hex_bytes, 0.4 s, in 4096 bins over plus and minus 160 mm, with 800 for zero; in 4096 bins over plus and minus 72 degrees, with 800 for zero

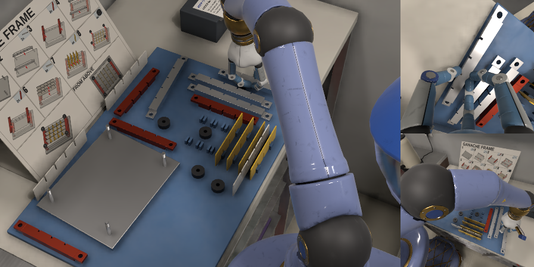R 112 1079 1037, 18 98 1, -44 9 -89, 14, tips 0 -21 146, 7 9 142, -8 10 142. Base. Camera 1912, -1 78 63, 100 2 0

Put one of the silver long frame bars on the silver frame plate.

8257EA710800800800FFF8007EE80C81C7E880D7DF7E880F800800800
